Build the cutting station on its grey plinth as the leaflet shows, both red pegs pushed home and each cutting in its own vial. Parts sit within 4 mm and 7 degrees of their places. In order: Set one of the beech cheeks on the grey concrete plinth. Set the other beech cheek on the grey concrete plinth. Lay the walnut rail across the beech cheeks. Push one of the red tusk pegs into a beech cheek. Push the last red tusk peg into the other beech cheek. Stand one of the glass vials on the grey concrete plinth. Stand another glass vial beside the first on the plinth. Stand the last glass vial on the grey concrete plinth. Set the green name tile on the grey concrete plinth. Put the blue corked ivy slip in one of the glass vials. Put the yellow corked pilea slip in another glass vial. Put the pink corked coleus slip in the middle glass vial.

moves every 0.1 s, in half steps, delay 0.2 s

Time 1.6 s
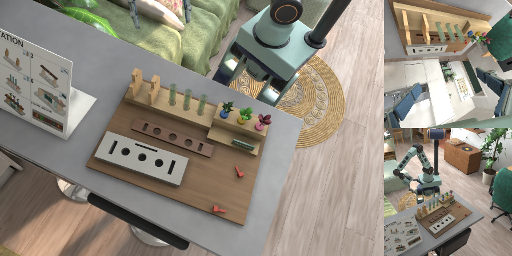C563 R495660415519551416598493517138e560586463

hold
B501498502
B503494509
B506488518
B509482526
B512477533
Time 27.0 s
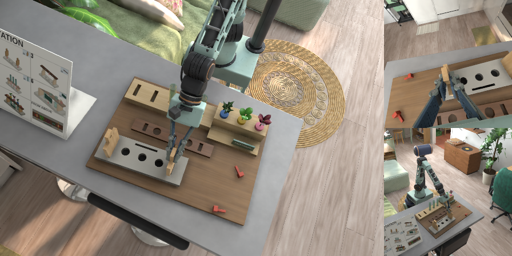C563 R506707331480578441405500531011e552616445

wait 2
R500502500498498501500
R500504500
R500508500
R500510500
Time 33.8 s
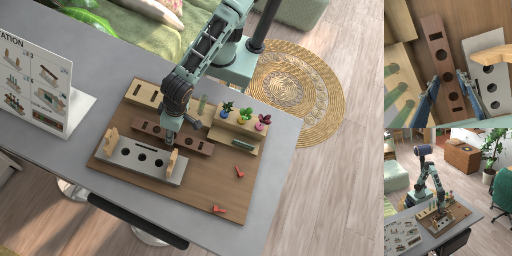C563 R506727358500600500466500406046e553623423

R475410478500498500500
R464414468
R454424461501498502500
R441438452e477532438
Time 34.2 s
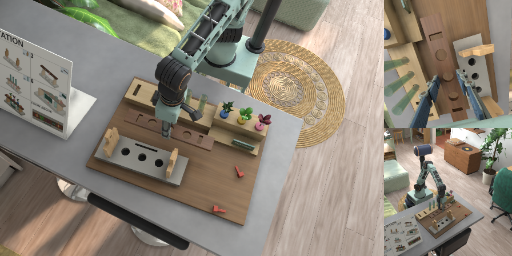C563 R502707354500600499467499405046e552621426

R434452446500498500500e465544426
R434474444
R438494449498498501500
R455514463
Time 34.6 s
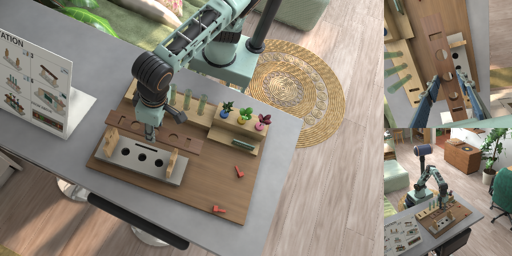C563 R487693342500600500469500405046e544631410

R475520478
R490514491
hold
hold
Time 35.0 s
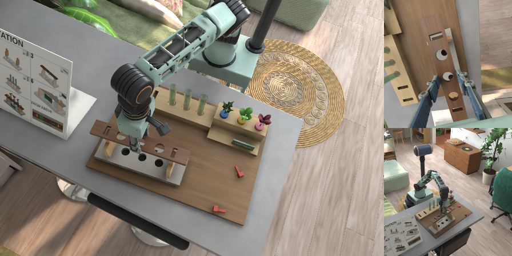C563 R481696337500600499469499405046e538637404

R500500500
hold
R501502502
R501504502502502499500
R501506502
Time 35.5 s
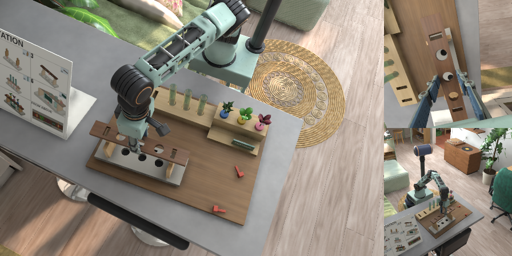C563 R481697337499600499469499405046e538636404

R500510500
R500510500
R500510500
R501512502
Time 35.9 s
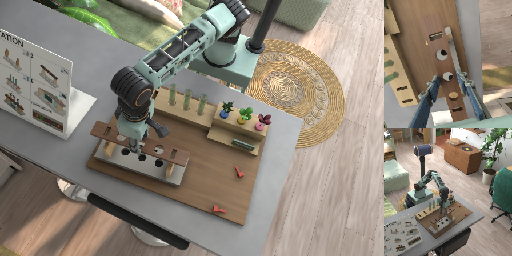C563 R481699337500600500468500405046e538637404

R500512500
R500512500
R500510500
R500510500
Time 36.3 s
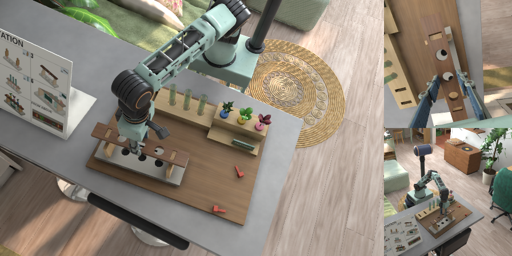C563 R481701337500600500469500405046e539637404

R500510500
R500512500
R500512500
R500510500
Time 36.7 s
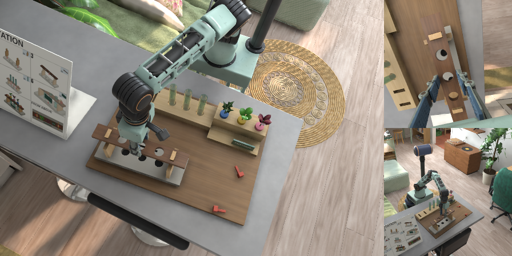C563 R481703337500600500468500405046e539637403

R500510500
R500510500
R500512500
R500512500
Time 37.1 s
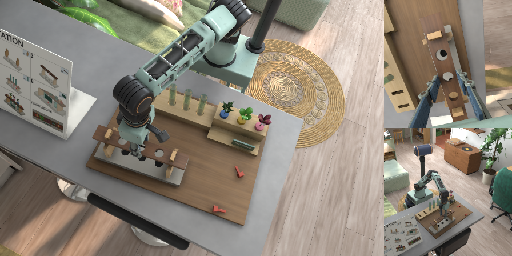C563 R481706337500600500468500405046e539637403

R500510500
hold
R500502500
hold
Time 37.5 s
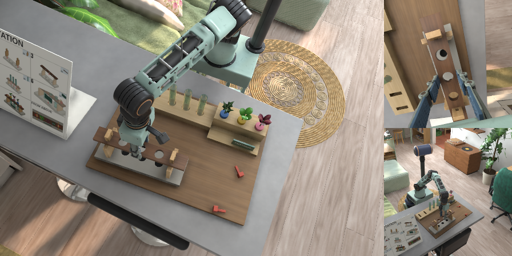C563 R481708337500600500468500405046e539637403

hold
R500502500500500500514
hold
hold
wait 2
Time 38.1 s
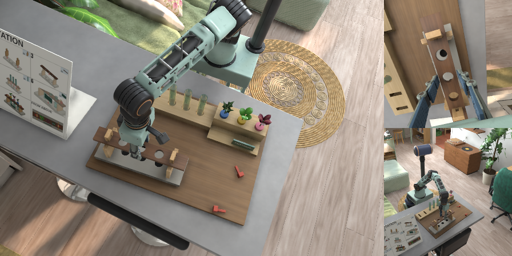C563 R481708337500600500468500405060e539637403

hold
R500486500
R500464500
R511448500
R527444497500504500500
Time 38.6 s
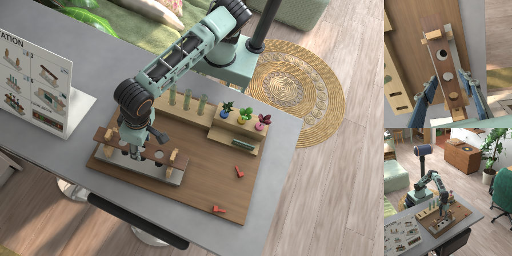C563 R481707337500600500469500405060e539637403

R555450491500512500500e531488506
R581464486500522500500
R602482483500528500476
R609494484500532500500
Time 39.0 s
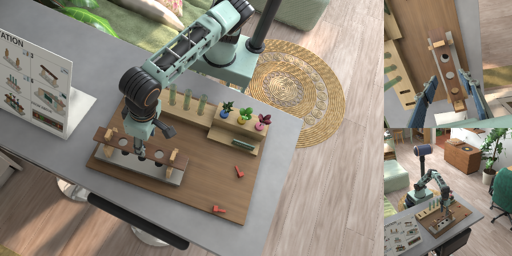C563 R489695336500600500463499407060e545634406

R611506483502534499500
R610516482502534499500
R606522483500534500500e554496509
R609524484500536500500
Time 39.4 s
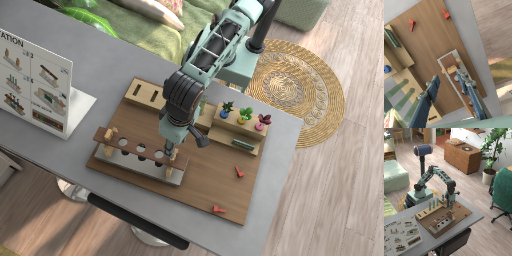C563 R510694333499600500444499417043e554631409

R606530483500536500500
R602534483499534498500
R603540485499534498500
R602544483500534500500
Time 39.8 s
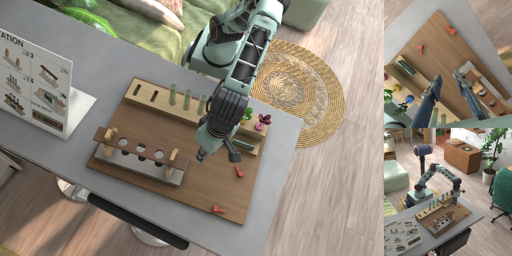C563 R536701328499600500422499437036e568630411

R597550483502532499500e551520491
R590556486499526498500e548520490
R570556491499518498500
R541548495
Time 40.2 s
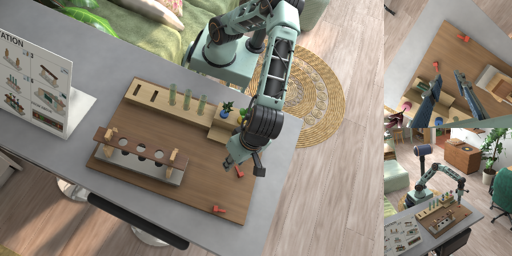C563 R558711325499600500409499458036e578634410

R518534496500502500500
R506514499
hold
hold
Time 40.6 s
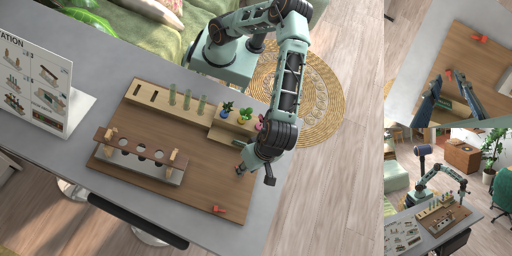C563 R566720324499600501407499463036e581636409

hold
R497518499499502498500
R497536497499504498500
R498546496
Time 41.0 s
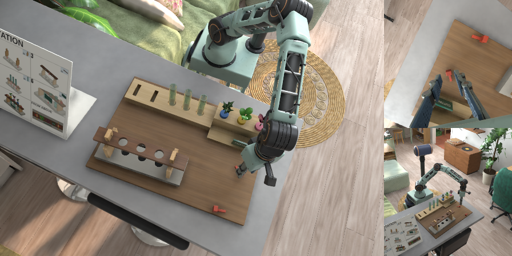C563 R566720323500600500407500463036e581636409

R499544498499502498500
R500536500
R500524500
R502512499
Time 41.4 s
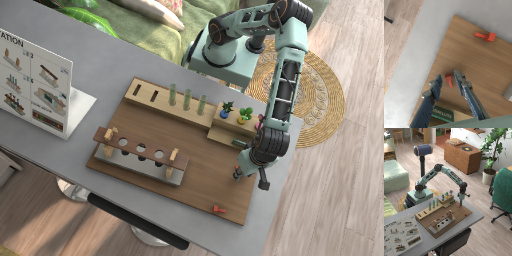C563 R566730323501600500406501465036e581637407

R500504500
hold
R500500500500500500464
hold
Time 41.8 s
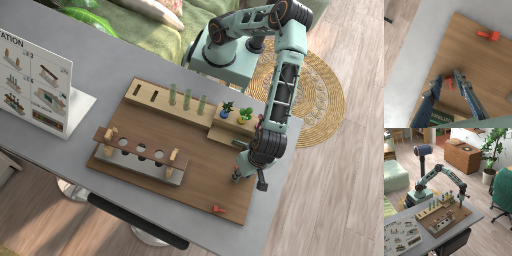C563 R566732323501600500406501465036e582638406

hold
hold
hold
hold
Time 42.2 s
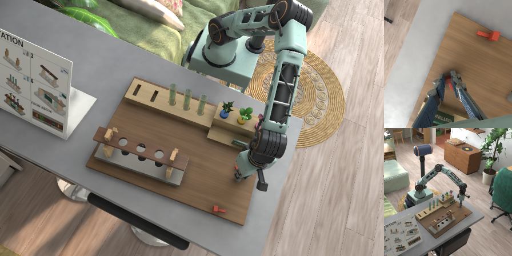C563 R566732323501600500406501465017e582638406

hold
hold
R498478501500498500500
R492454501500494500500e496490511
R470432500498480501500
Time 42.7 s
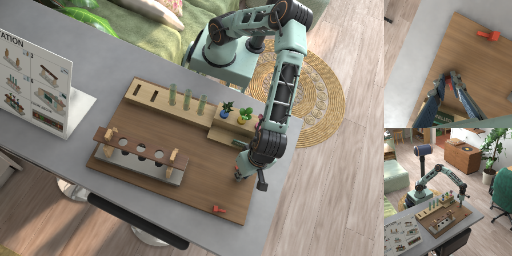C563 R566731323501600500406501465017e581638407

R446420498500462500500
R420416498501446502500
R406426500501436502500
R393436502501434502500
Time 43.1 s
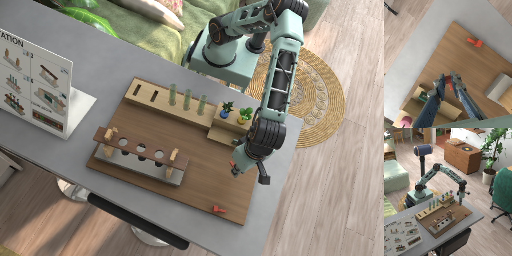C563 R557716323500600499416500446017e577635409

R387446502500434500500e445498490
R390460503500440500500
R399476505499450503500
R424496507499468503500
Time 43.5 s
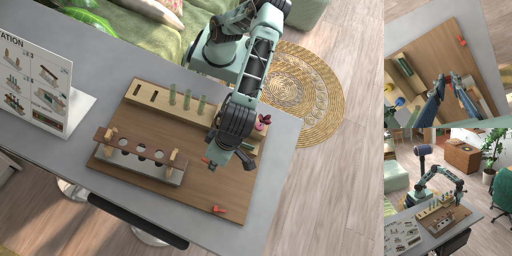C563 R531702324500600499455500411017e562633407

R450508507500484500500
R477508503
hold
hold
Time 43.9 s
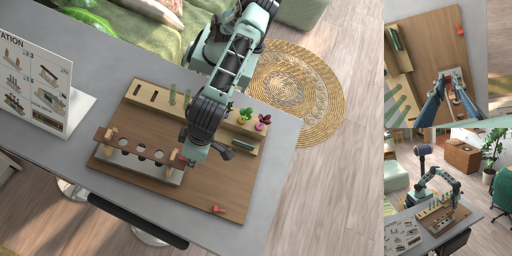C563 R519702325500600499469499405017e556633406

hold
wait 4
R499502498
R497504497501502502500
R495506498
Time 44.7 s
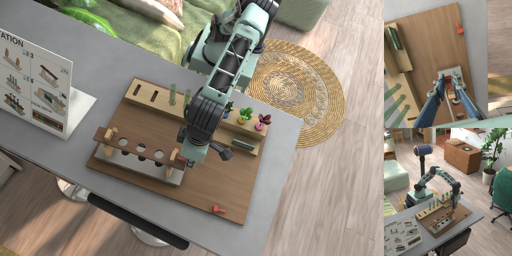C563 R519702325500600499469499405017e556633405

R497506499502500499500
R498506501
R500508500500500500500
R500508500
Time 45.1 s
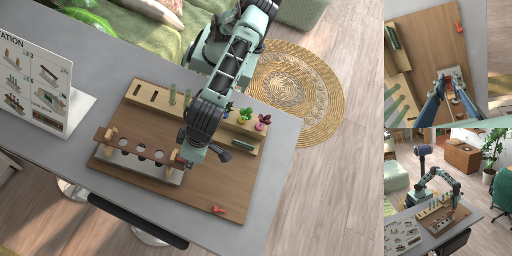C563 R519703325499600500469500405017e556634404

R500508500
R500508500
R500508500
R500500500
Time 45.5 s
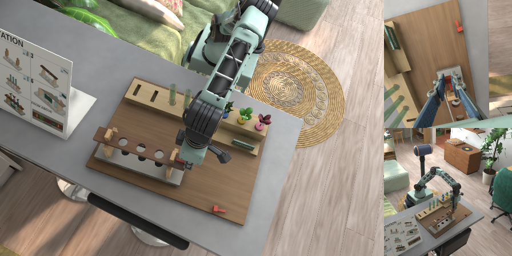C563 R519705325499600500469500405017e556634404

hold
hold
hold
hold
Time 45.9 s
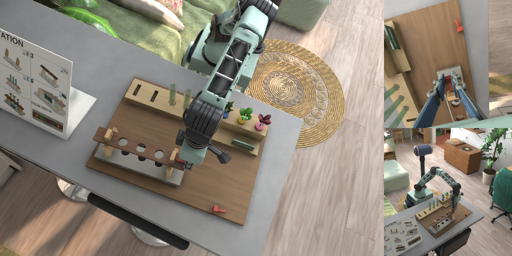C563 R518705325499600500469500405017e556634404

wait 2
R500500500
R498498501
R493498503
R489498505
R489500505
R490500502
R490500502
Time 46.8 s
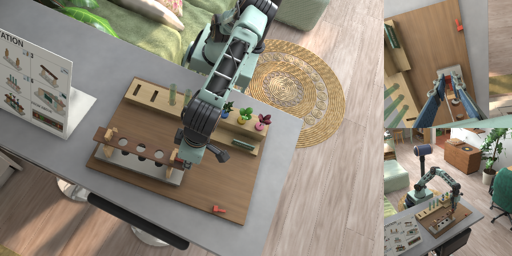C563 R517705325499600500469500405017e555634405

R488500503
R488500503
R488500503
R490500502
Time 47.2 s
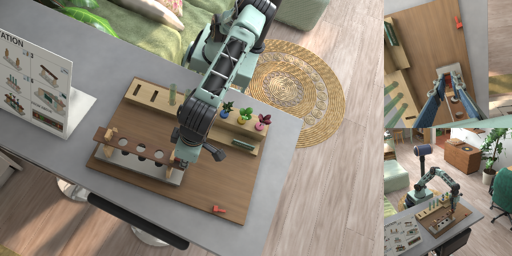C563 R515705326499600500469500405017e554634405

R491500504
R489500505
R488500503
R488500503
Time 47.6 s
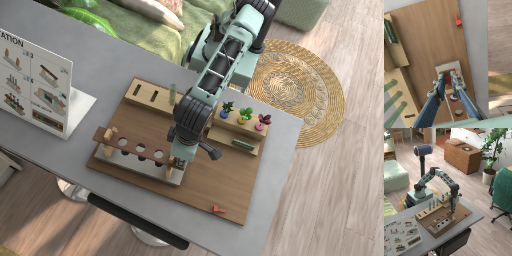C563 R513705327499600500469500405017e553634405

R493500503
R496500502
hold
hold
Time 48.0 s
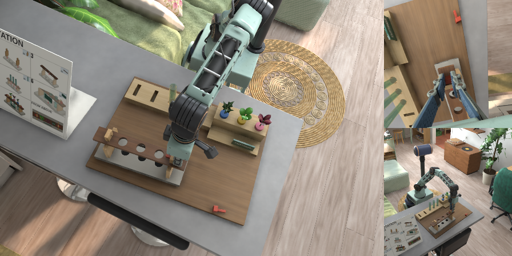C563 R510705327499600500469500405017e552634405

R500500500500500500517
hold
hold
hold
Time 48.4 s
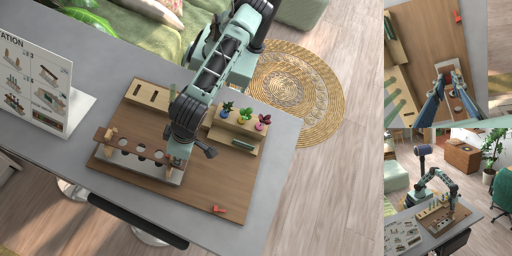C563 R510705328499600500469500405029e552634405

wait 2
R500496500
R500484500e501486497
R500468500e501468497
R500456500e499458498
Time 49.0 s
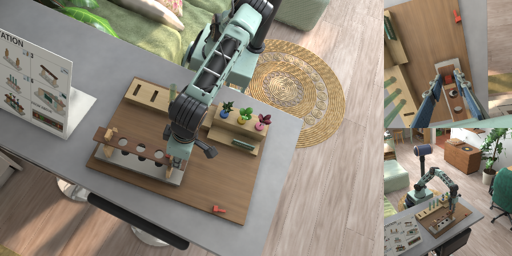C563 R510704328499600500469500405034e552633405

R500454500e497458499
R500460500e499460498
R500472500e501464497
hold
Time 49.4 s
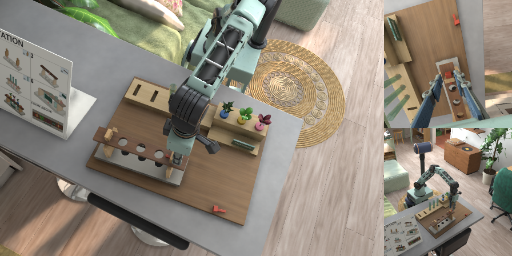C563 R510694327499600500469500405034e552624405

hold
hold
hold
hold
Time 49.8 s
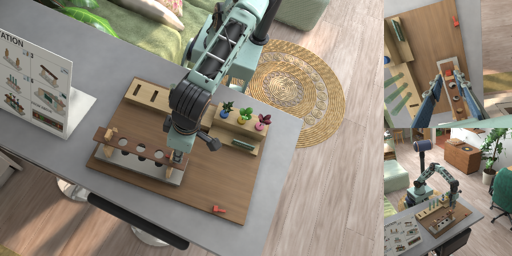C563 R510692327499600500469500405034e553621405

R509498491500500500503
R521498479500498500500
R538514461500494500500
R549534448500492500500
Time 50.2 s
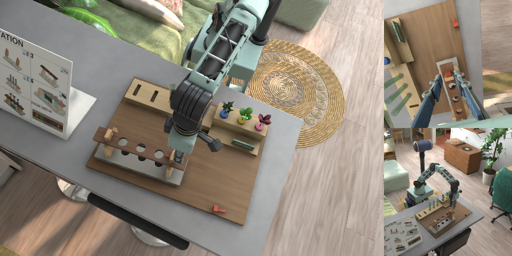C563 R512692325499600500469500405037e553622404

R556552440500490500500
R562558437500490500500
R562562437499488498500
R561562436499488498500
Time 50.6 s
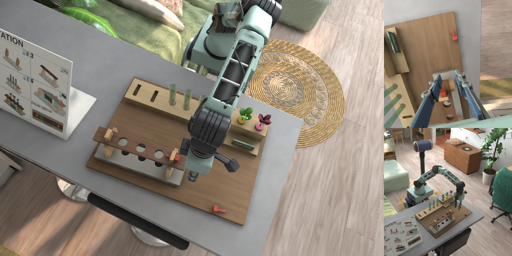C563 R524702313499600501476500403037e556630395

R558562439500488500500
R552560444498490501500
R540548458497494499500
R527534473
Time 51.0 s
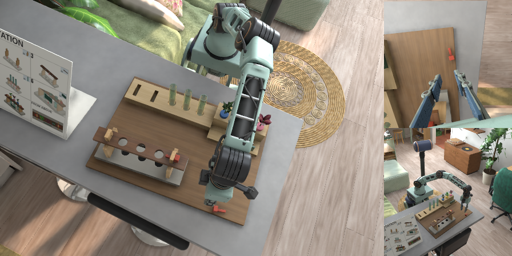C563 R536713301499600501484501401037e557640387

R513516485
hold
hold
hold
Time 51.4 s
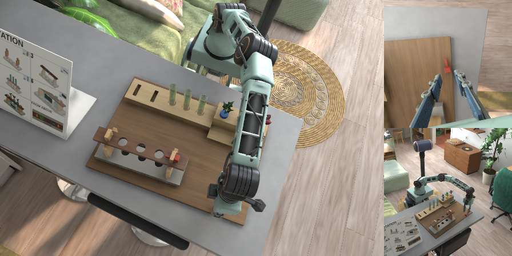C563 R541720296500600500485500401037e558648382

R498518501e510504498
R498538501500502500500
R497548499
R497544499
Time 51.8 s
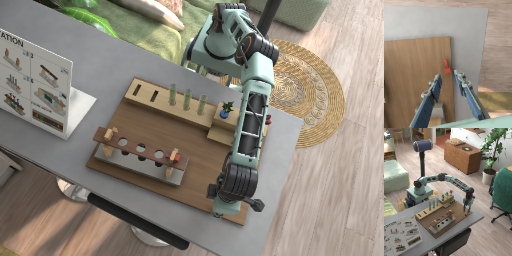C563 R540724296500600500485500401037e559649381

R498536501
R500526500
R501512502
hold
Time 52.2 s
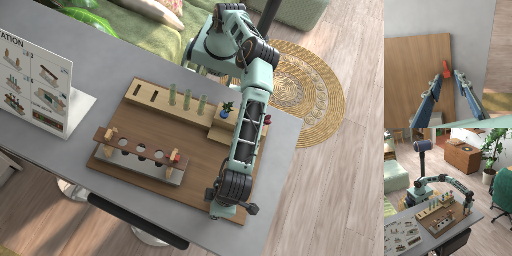C563 R540732296500600500485500401037e560651381

hold
R502500499500500500463
hold
hold
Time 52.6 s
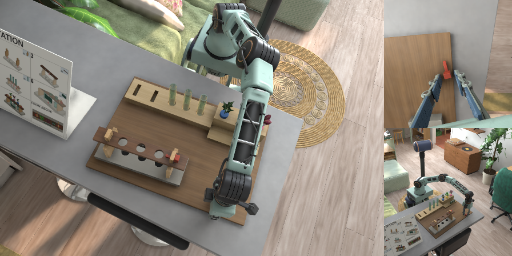C563 R540732296500600500485500401037e560651381

hold
hold
hold
hold
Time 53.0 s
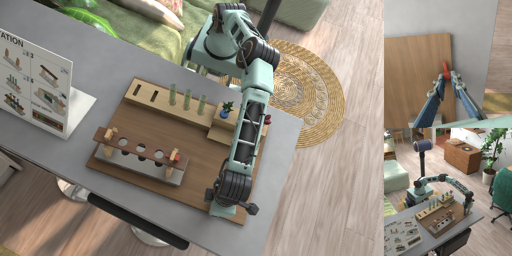C563 R540732296500600500485500401017e560651381

hold
R498480501
R496456502
R491430504
R481416511
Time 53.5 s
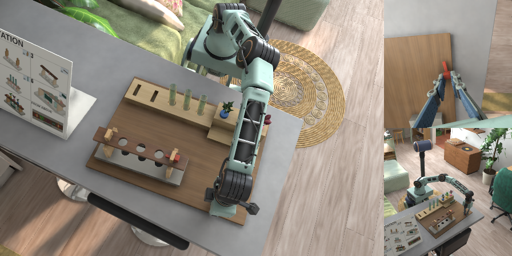C563 R540728296500600500485500401017e559649381

R466410517500502500500
R452414524500504500500
R440422531500504500500
R433434536500504500500
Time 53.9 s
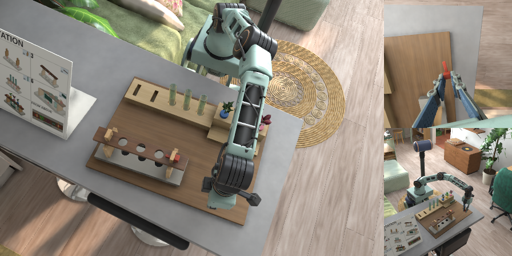C563 R533709300500600500483500401017e555643385

R427442542501504502500
R420450542503504501500e471478519
R415456545502504499500e471482518
R415464545500504500500
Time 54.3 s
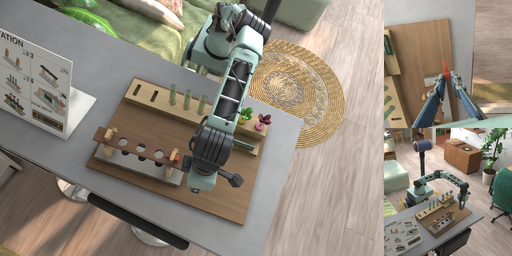C563 R517696308499600500480500402017e549636390

R414470547500504500500
R412474548501504502500
R409480547501504502500
R410484549500504500500
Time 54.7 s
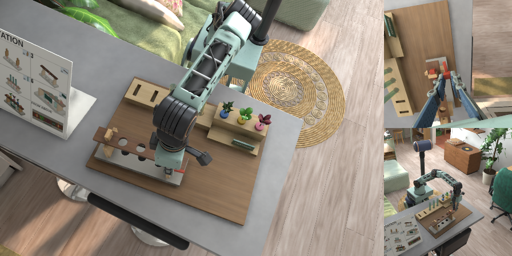C563 R498689319500600500477500403017e541632395

R410488549500506500500
R410494549
R410500549501504502500
R408504550501504502500
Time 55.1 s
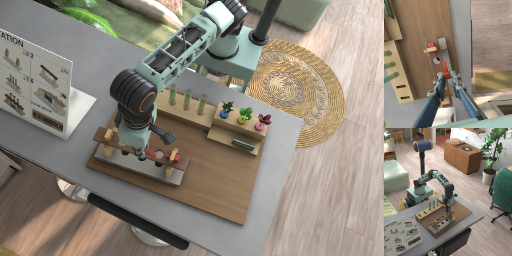C563 R481686328500600499474499403017e534631398

R408508550499504503500e460510509
R410514549499504503500e459512505
R412522548500504500500
R416532546500504500500
